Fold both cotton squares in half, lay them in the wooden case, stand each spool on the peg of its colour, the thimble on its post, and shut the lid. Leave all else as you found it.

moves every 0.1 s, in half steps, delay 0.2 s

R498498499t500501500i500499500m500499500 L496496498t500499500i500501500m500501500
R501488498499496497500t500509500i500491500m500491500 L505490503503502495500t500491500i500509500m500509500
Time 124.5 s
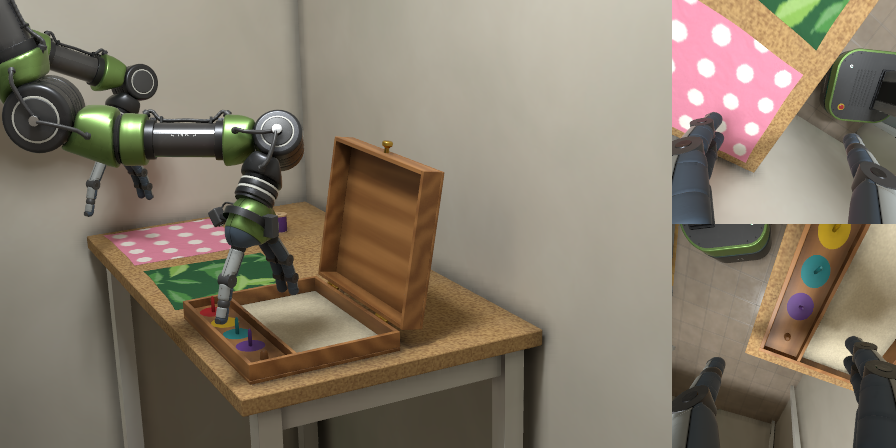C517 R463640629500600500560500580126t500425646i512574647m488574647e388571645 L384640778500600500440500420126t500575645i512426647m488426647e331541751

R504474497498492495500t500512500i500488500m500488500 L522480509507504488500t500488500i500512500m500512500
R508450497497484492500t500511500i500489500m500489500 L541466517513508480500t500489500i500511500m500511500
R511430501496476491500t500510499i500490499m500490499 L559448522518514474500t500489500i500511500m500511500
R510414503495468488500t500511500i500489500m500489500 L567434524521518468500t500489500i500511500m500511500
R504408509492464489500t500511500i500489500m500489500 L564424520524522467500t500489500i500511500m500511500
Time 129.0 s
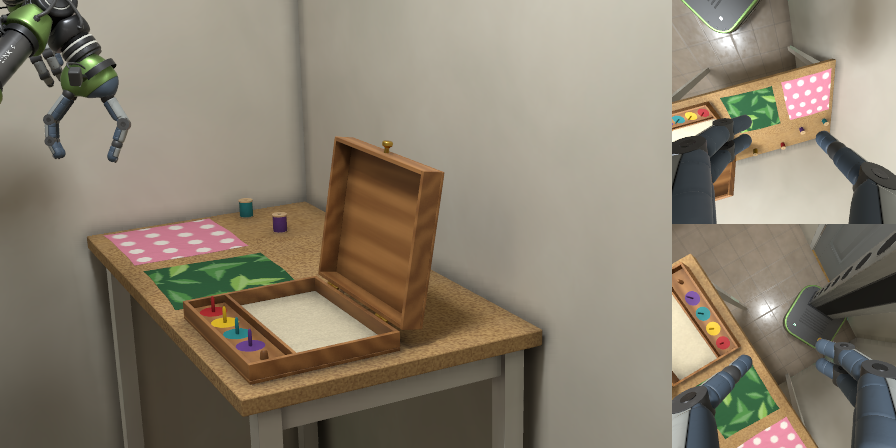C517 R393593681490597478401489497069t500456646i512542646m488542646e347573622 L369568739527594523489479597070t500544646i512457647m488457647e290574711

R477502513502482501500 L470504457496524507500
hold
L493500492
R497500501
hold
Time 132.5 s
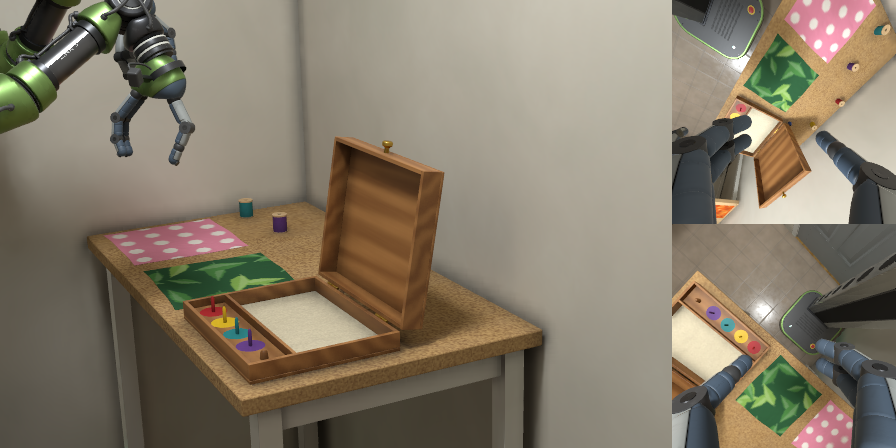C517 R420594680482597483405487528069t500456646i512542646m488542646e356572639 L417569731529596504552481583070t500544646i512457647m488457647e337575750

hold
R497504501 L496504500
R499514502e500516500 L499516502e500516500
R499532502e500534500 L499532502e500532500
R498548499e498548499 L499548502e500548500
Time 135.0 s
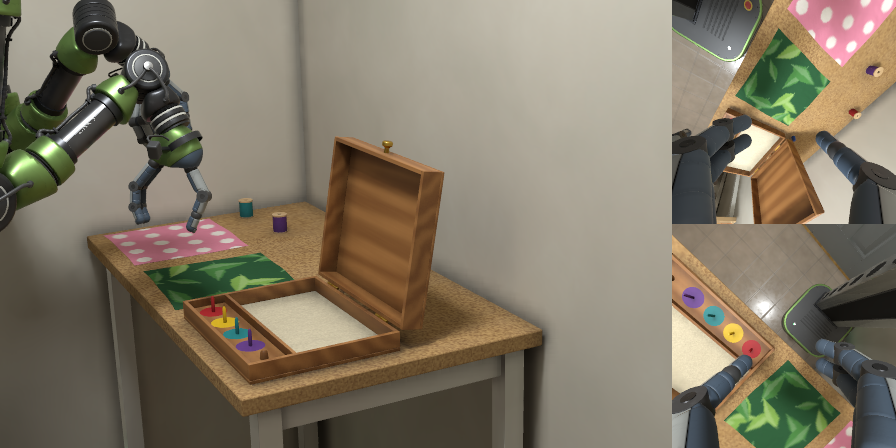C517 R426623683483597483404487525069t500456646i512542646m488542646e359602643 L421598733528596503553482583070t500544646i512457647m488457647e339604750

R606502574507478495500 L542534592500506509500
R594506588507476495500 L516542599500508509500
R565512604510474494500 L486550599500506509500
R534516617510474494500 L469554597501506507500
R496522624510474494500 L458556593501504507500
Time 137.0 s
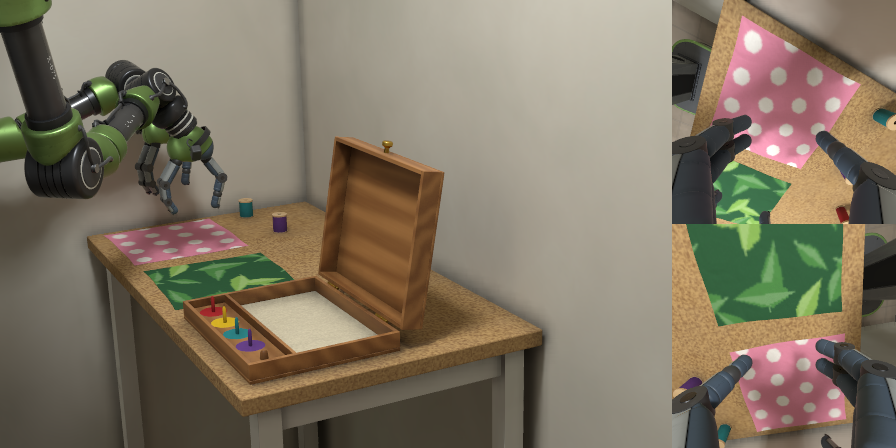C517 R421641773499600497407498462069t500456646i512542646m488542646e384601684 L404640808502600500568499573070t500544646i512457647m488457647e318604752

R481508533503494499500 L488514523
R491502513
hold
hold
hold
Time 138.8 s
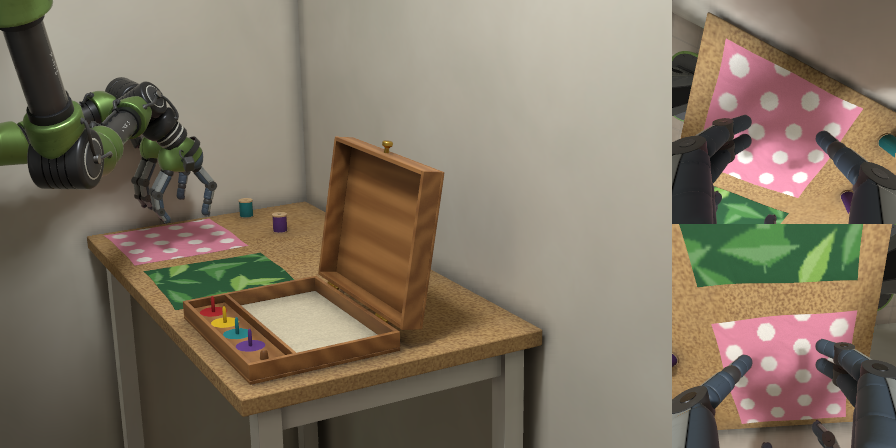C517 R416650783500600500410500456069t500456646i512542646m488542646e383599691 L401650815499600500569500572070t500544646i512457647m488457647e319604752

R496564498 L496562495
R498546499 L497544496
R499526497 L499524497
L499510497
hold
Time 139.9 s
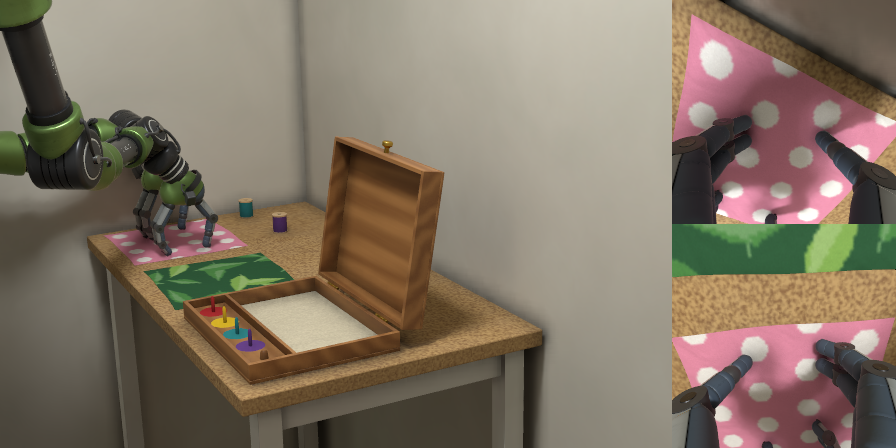C517 R415665783500600500410500456067t500457646i512541646m488541646e383599691 L400665814499600500569500572066t500542646i512459646m488459646e318604751

hold
Lt500495500i500505500m500505500
Rt500505500i500495500m500495500 Lt500495500i500505500m500505500
Rt500505500 Lt500495500i500505500m500505500
Rm500495500 Lt500495500i500505500m500505500
Rt500505500i500500501m500499500 Lt500495500i500505500m500505500
Rt500505500 Lt500495500i500505500m500505500
Rt500505500 Lt500495500i500505500m500505500
Rt500505500 Lt500495500i500505500m500500499
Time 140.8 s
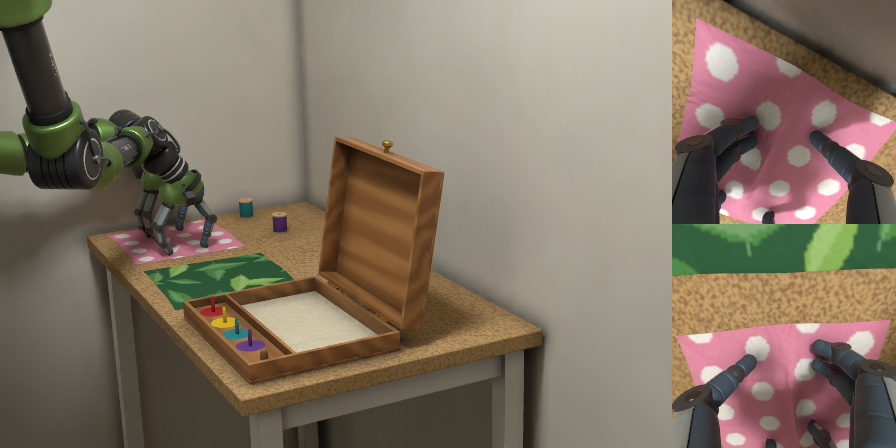C517 R415665783500600501410500456060t500461646i512539646m488537647e383599691 L400665814500600500569500572055t500536646i512465647m488464647e318604751

Rt500505500 Lt500494500i500505500m500499500
Rt500505500 Li500505500
Rt500506500 Lt500494500
Lt500494499
Rt500506500 Lt500494499
Rt500506498i500495499m500496499 Lt500494500i500501500
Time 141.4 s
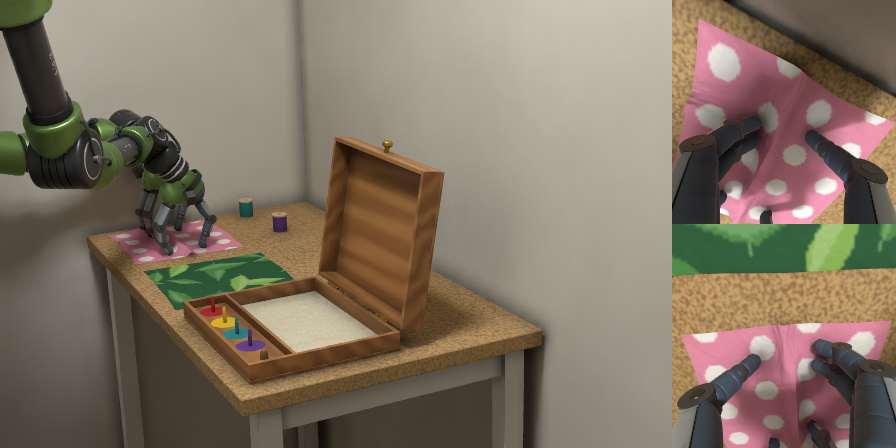C517 R416665783500600501410500456055t500466646i512540647m488537647e383599691 L400665814500600500569500572048t500531646i512467647m488465647e318604751

Rt500515495i500488498m500488498 Lt500495500
Rt500523492i500480496m500481496 Lt500495500
Rt500522492i500478496m500482496 Lt500494500
Rt500516495i500479497m500485497 Lt500494500
Rt500491506i500502502m500504503 Lt500499500
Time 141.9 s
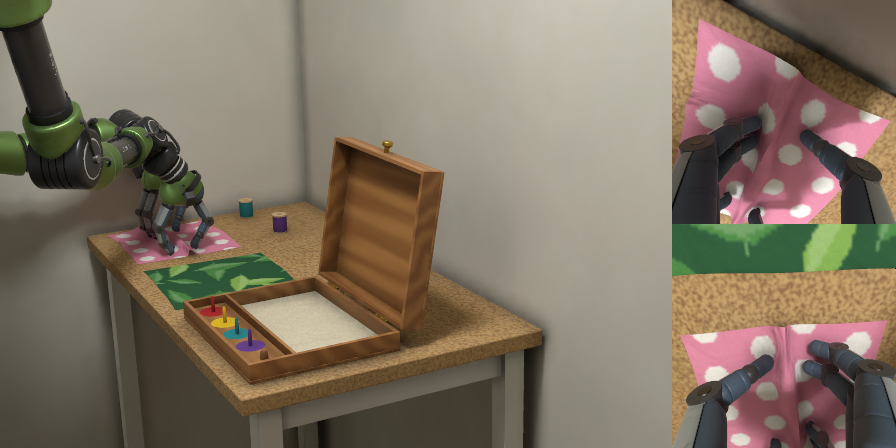C517 R415666783499600500410499456026t500485641i512531645m488524644e383599691 L400665814500600500569500572042t500525646i512467647m488465647e318604751

Rt500491508i500502504m500503504 Lt500490497i500509498m500508499
Rt500492507i500502504m500502504 Lt500482492i500516496m500515497
Rt500500502i500499502m500499502 Lt500475489i500521494m500520495
Rt500502501i500497501m500497501 Lt500481492i500518496m500518496
Rt500504500i500496500m500496500 Lt500488496i500512497m500512497
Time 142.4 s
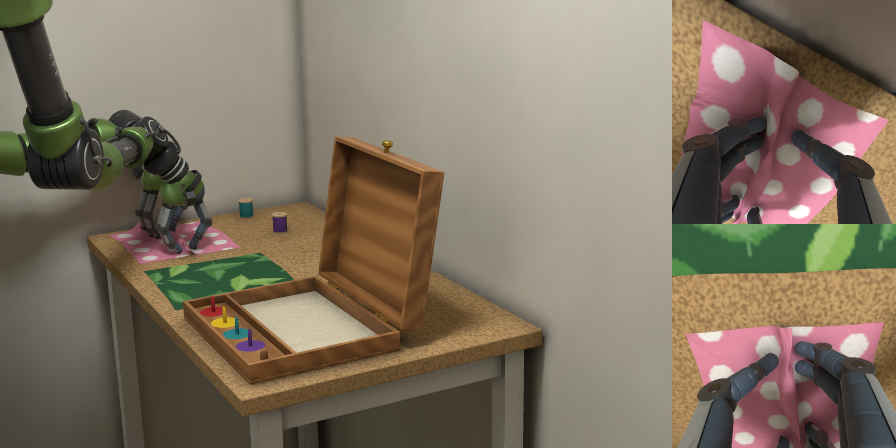C517 R415665783500600501410500456017t500485645i512520646m488519646e383599691 L400666813499600500569500572020t500512642i512476645m488473645e318604751

Rm500495500 Lt500493499i500509498m500509499
Rt500505500i500495500m500495500 Lt500494499i500508498m500508499
Rt500499500i500495500m500495500 Lt500493498i500509498m500508498
Rt500499500i500495500m500495500 Lt500492497i500511497m500509497
Ri500495500m500495500 Lm500509497
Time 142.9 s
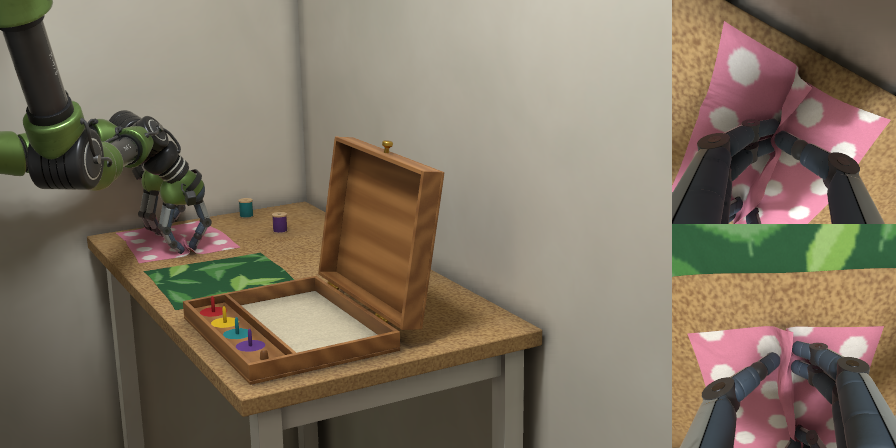C517 R416665783500600501410500456011t500487646i512516647m488514647e383599691 L400666814499600500569500572000t500499638i512487643m488486644e318604751

Ri500495500m500494500 Lt500491496i500512496m500510497
Ri500495500m500494500 Li500513495
Ri500494500m500494500 Lm500511496
Ri500494500m500499499 Lt500490495
Ri500496499
Rt500509496i500491496m500491496 Li500514495m500511496
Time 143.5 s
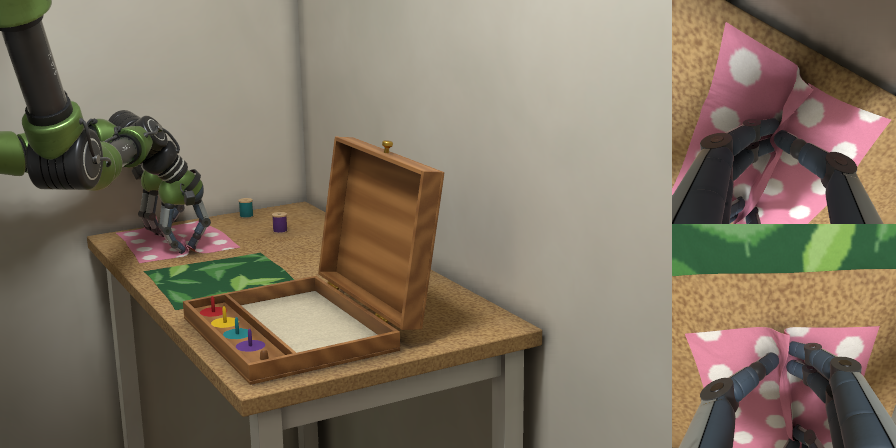C517 R415665783499600501410500456007t500486646i512511647m488509648e383599691 L400666813499600500569500572000t500499639i512487645m488486644e318604751

Rt500518492i500485493m500485494
Rt500522489i500481491m500481492 Lm500512496
Lt500490495i500514494
Rt500517491m500484492
Lt500489494
Li500515494
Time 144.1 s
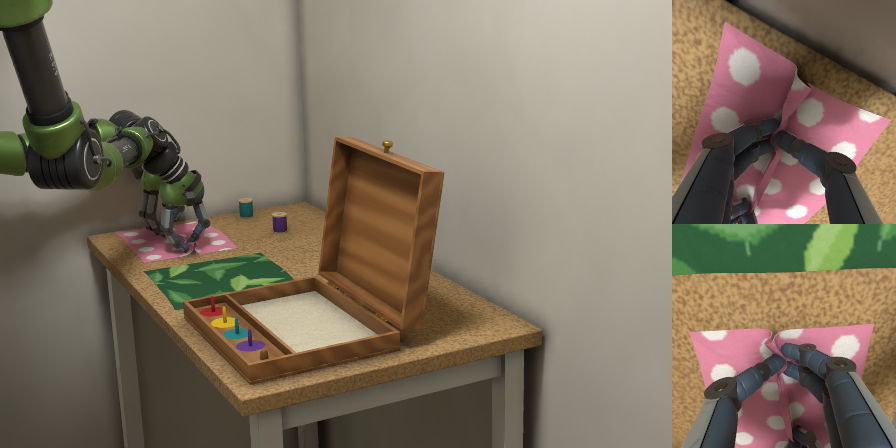C517 R415666783499600501410500456000t500492643i512505645m488504646e383599691 L400666813499600500569500572000t500498640i512487645m488486645e318604751

Lm500513495
hold
R499494497 L500494500
R499480497 L500478500
R499460497 L500458500
R499440497 L499438497
R500432496 L497432496
R500436496 L497436496
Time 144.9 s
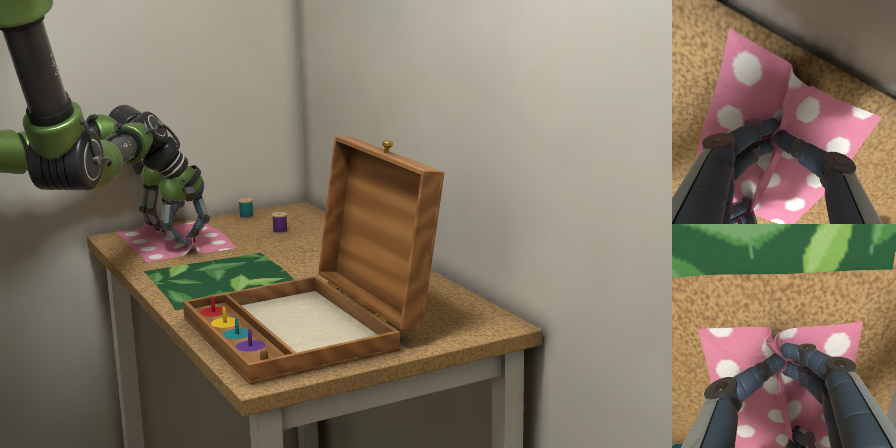C517 R415662783500600501410500456000t500492643i512505645m488503645e383599691 L401662814499600500569500572000t500499640i512487646m488486645e318604751

R500452496 L499452497
hold
hold
hold
L498498499
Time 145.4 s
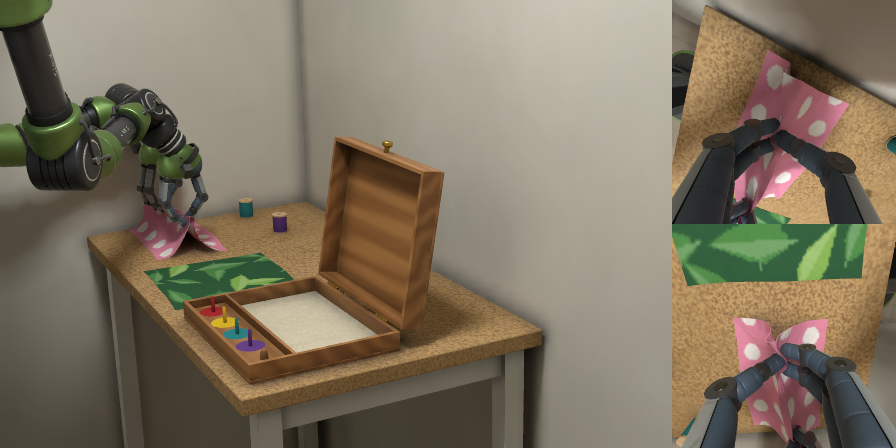C517 R415652783500600501410500456000t500492643i512505645m488503645e382599690 L400651813500600500569500572000t500499640i512487646m488486645e318604751

hold
R499496497 L498496499
R501482494 L502484496
R503466490 L507466495
R507440483 L512440490
R511422479498500499500 L516422486
R511422479 L516422486
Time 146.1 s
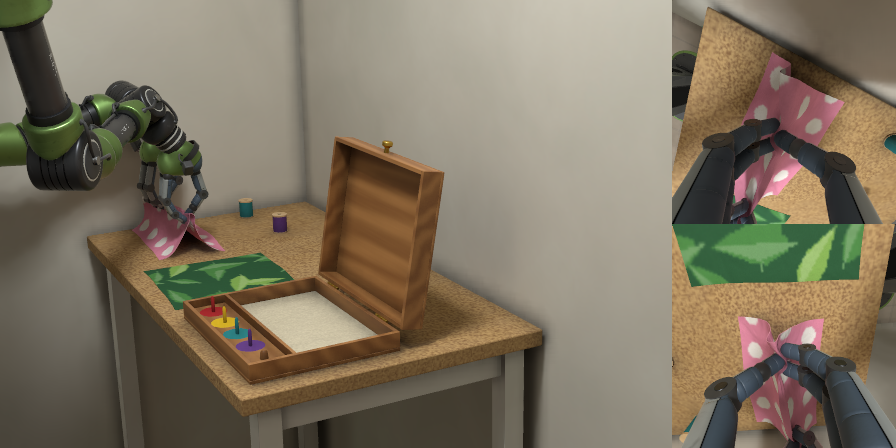C517 R416649783500600501410500456000t500492643i512505645m488503645e383599690 L401649813499600500569500572000t500499640i512487646m488486645e319604751

R508436481 L515434490
R505462487 L507460495
L504482497
R505508498 L506506501
R514526503 L513524505
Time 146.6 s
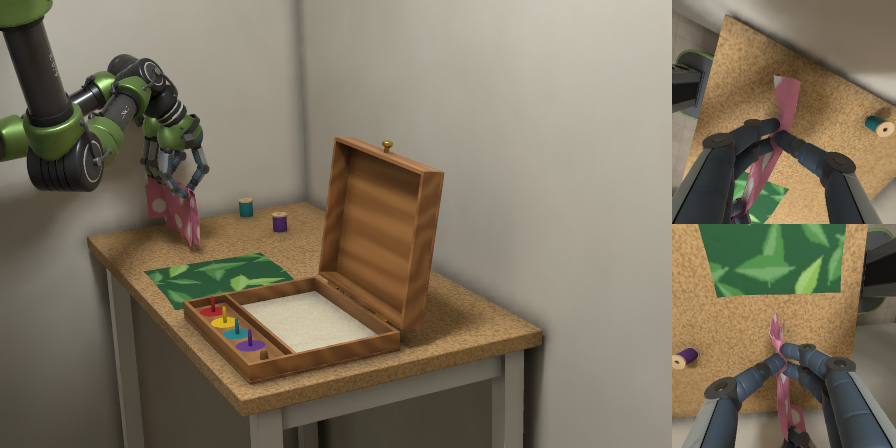C517 R417636779500600500410500456000t500492643i512505645m488503645e383599689 L404636811500600500569500572000t500499640i512487646m488486645e322605754

R527546509 L526542511
R540556514 L538554518501500498500
R554556522 L551554524
R563548526 L561548530
R568542529 L565542532
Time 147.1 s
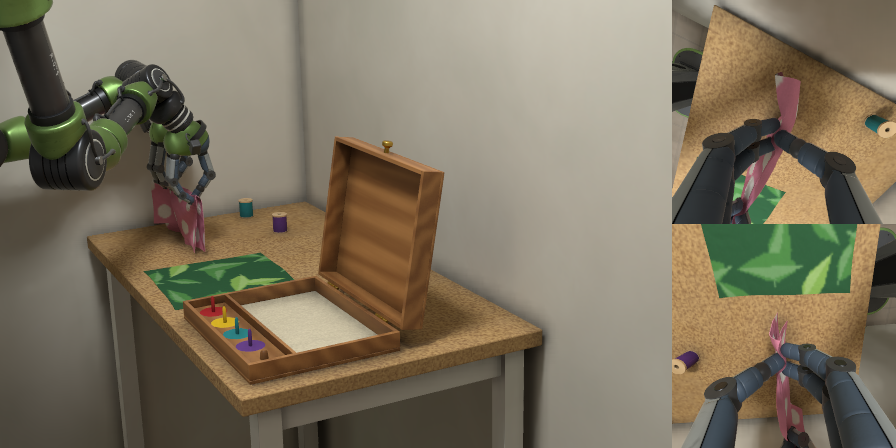C517 R421641781500600500410500456000t500492643i512505645m488503645e384599691 L408641813499600500569500572000t500499640i512487646m488486645e324605756

R567544528 L566542533
R565546527 L565544532
R563550526 L564548529
R561554525 L560552527
R558556523 L557554525
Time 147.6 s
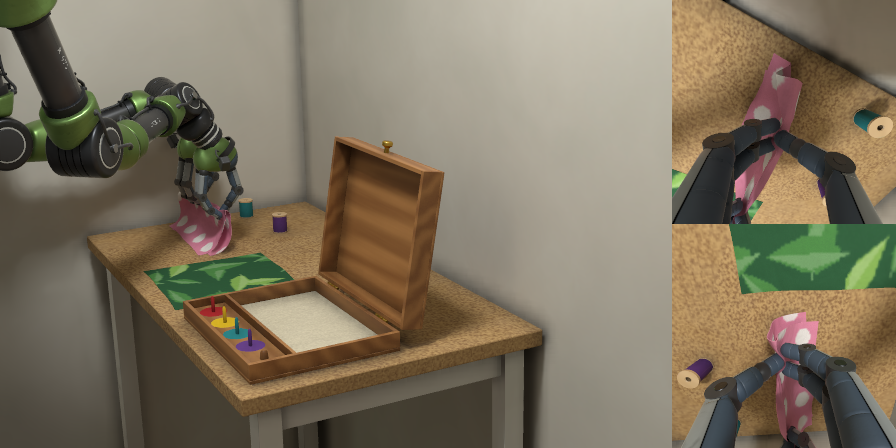C517 R434651787500600499410499456000t500492643i512505645m488503645e390595698 L421651819500600500569500572000t500499640i512487646m488486645e335604762

R549550519 L547548522
R538542513 L536540517t500489494
R523526508t500509495i500494497m500493496 L521524511t500497498i500509496m500508497
Rt500496500i500507500m500507500 L509512505t500512504i500499500m500499500
Rt500486502i500516502m500517501 Lt500523505i500492501m500493501
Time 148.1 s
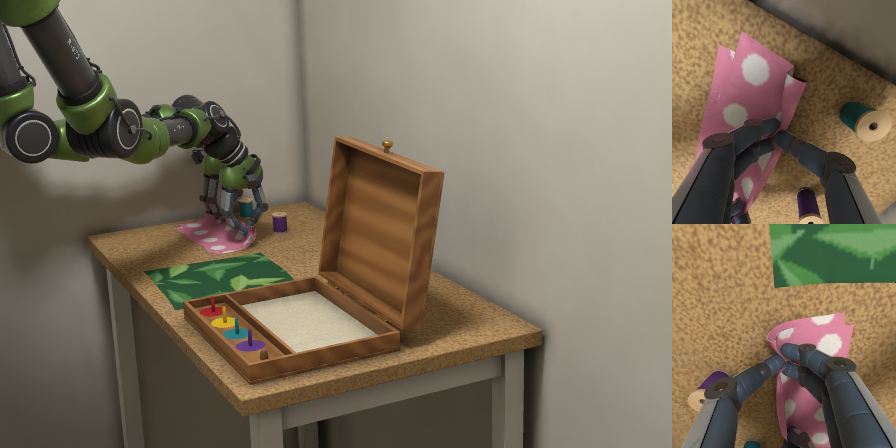C517 R445661793500600499410499456000t500492643i512505645m488503645e397589707 L432662825500600500569500572000t500499640i512487646m488486645e345602768

Rt500484503i500517502m500519501 Lt500525505i500489501m500492501
Rm500514501 Lt500516503i500491501
Rt500495501i500505501 Lt500506501
Rm500502500 Li500499500
hold
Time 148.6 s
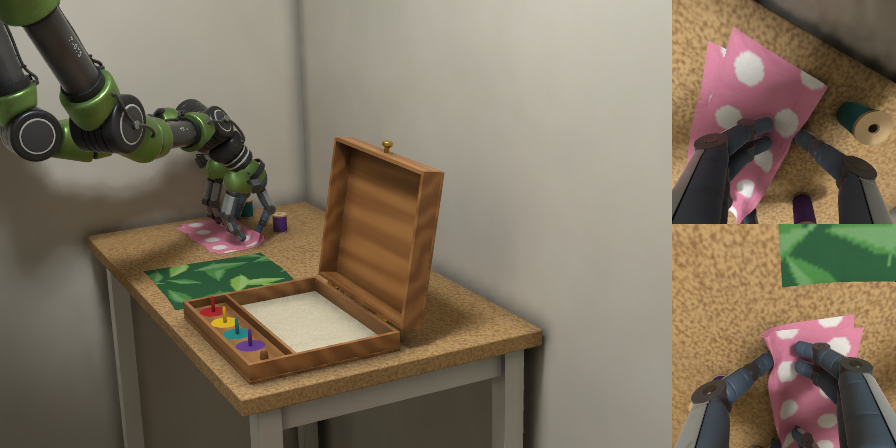C517 R447663793500600500410500456025t500478645i512521647m488520646e397588708 L433663826500600500569500572026t500522645i512479646m488479646e346602769

hold
R513498505 L514496503
R528494510 L527492509
R537472515 L537476515
R536448510t500496500i500504499m500504500 L535456511t500504500i500495500m500495500
R520422483t500487500i500513499m500512500 L523428490500504500500t500513500i500487500m500487500
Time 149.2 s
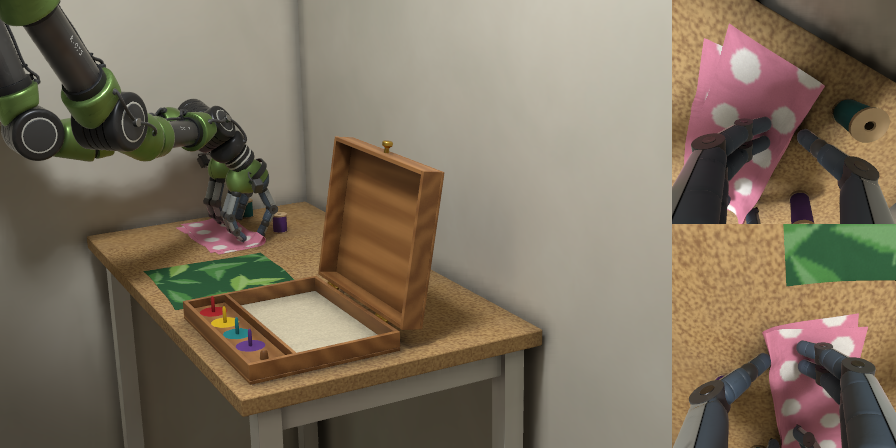C517 R449663794500600500410500456028t500477646i512522647m488522646e399586710 L435663826500600500569500572028t500523646i512478646m488478646e348602770

R506412449t500480500i500520500m500520500 L505412460500508500500t500520500i500480500m500480500
R493420410t500483500i500517500 L493414424500512500500
R486436384500502500500m500511500 L482432396500516500500
R483460369500502500500 L480454379500518500500
R484478363500502500500i500502500 L480472374499520502500
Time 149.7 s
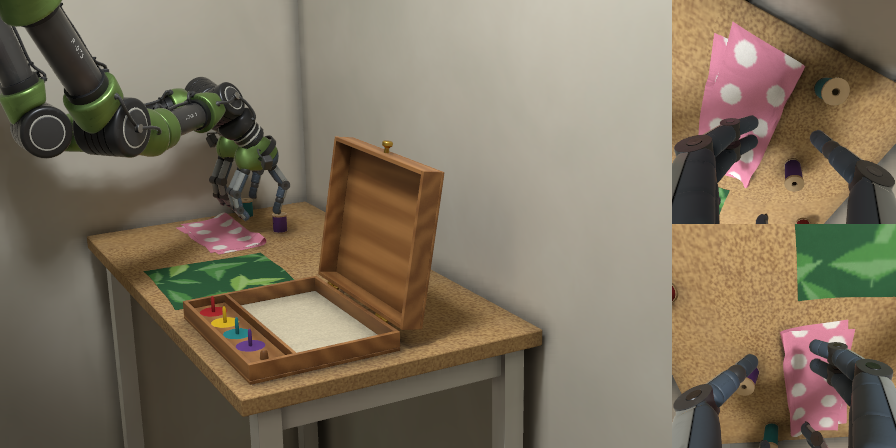C517 R453649790500600500410500456061t500460646i512538647m488538647e399590704 L439650823500600500572500569062t500540646i512462647m488461647e350601770

R485492361500502500500 L481484373499520502500
R486496359 L480494370497522501500
R485500361500504500500 L479498367498522499500
R485500361 L479498367498522499500
R484500363 L478498369500520500500
